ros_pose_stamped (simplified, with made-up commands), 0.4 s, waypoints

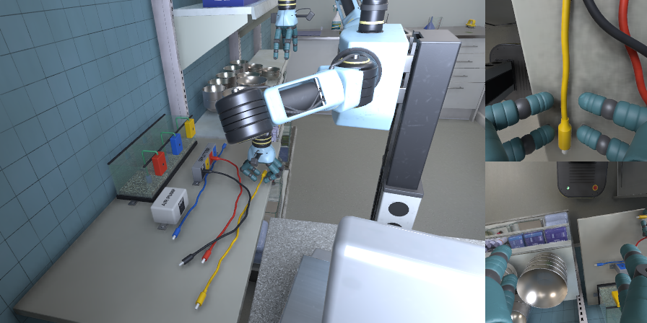R 317 -141 1245, 0 0 -100, 0 100 0, 112, tips 19 -66 131, 19 66 131, -19 66 131, -19 -66 131. L 309 175 905, 0 3 -100, 100 4 0, 20, tips 19 18 109, 19 -19 109, -19 -19 109, -19 18 109. Base. Camera 51 945 1465, 33 -79 -51, -93 -36 -5
right_pose: {position: {x: 0.3173, y: -0.1408, z: 1.2454}, orientation: {x: 0.000, y: -1.000, z: 0.000, w: 0.001}}
right_gripper: {position: 0.1117}
right_thumb: {thumb_x: 0.0186, thumb_y: -0.0659, thumb_z: 0.1312}
right_index: {index_x: 0.0186, index_y: 0.0657, index_z: 0.1312}
right_middle: {middle_x: -0.0186, middle_y: 0.0657, middle_z: 0.1312}
right_ring: {ring_x: -0.0186, ring_y: -0.0657, ring_z: 0.1312}
left_pose: {position: {x: 0.3087, y: 0.1745, z: 0.9046}, orientation: {x: -0.693, y: -0.720, z: -0.010, w: 0.011}}
left_gripper: {position: 0.0205}
left_thumb: {thumb_x: 0.0186, thumb_y: 0.0182, thumb_z: 0.1091}
left_index: {index_x: 0.0186, index_y: -0.0185, index_z: 0.1092}
left_middle: {middle_x: -0.0186, middle_y: -0.0185, middle_z: 0.1090}
left_ring: {ring_x: -0.0186, ring_y: 0.0183, ring_z: 0.1089}
base: {forward: 0.0000, left: 0.0000, turn_left: 0.000}

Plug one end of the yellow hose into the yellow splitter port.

right_pose: {position: {x: 0.3166, y: -0.1410, z: 1.2455}, orientation: {x: 0.000, y: -1.000, z: 0.000, w: 0.001}}
left_pose: {position: {x: 0.3084, y: 0.1743, z: 0.8972}, orientation: {x: -0.693, y: -0.720, z: -0.010, w: 0.009}}
left_gripper: {position: 0.0110}
left_thumb: {thumb_x: 0.0186, thumb_y: 0.0131, thumb_z: 0.1089}
left_index: {index_x: 0.0186, index_y: -0.0132, index_z: 0.1089}
left_middle: {middle_x: -0.0186, middle_y: -0.0138, middle_z: 0.1089}
left_ring: {ring_x: -0.0186, ring_y: 0.0137, ring_z: 0.1090}
base: {forward: 0.0001, left: 0.0000, turn_left: 0.000}
